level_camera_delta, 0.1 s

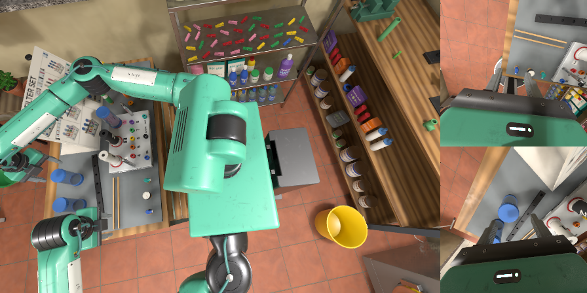R -680 754 153, 1 100 0, 53 0 85, 75. L -389 706 -46, 0 100 0, -21 0 98, 50. Base. Camera 1836, -1 95 31, 100 1 0

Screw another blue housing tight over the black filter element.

R494514490500480501500 L500500500 B500500500
